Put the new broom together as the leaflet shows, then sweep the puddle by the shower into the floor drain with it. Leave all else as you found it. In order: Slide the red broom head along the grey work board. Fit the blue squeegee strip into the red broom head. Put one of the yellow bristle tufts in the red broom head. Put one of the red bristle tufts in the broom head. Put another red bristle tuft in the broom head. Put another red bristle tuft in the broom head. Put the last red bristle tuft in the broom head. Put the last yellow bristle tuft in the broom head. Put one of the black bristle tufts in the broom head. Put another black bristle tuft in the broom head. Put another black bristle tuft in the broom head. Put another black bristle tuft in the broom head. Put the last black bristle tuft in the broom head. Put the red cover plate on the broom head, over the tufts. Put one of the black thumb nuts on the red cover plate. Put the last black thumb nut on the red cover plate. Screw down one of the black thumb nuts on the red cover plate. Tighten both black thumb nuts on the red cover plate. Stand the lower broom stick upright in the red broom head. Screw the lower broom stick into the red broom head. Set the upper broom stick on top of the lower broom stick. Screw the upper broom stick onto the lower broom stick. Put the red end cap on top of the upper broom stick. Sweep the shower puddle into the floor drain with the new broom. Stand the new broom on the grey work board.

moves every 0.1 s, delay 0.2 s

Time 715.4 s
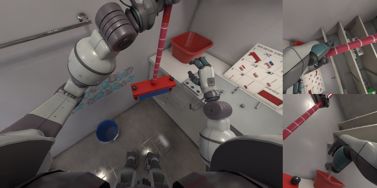C558 R572596350487538592495407537037t522530653i529586654m506587654e582653191 L538516345596474495492492401000t585382598i531457579m508453569e405611313 E500558

hold
B500500503
hold
hold
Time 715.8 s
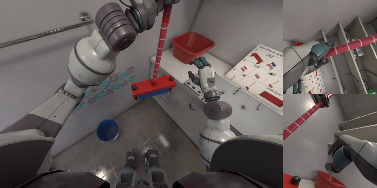C558 R572596350487538592495407537037t522530653i529586654m506587654e583653191 L538516345596473495492492401000t585382598i531457579m508453569e405611313 E500558

B499500501
B499500506
B498501515
B497501519
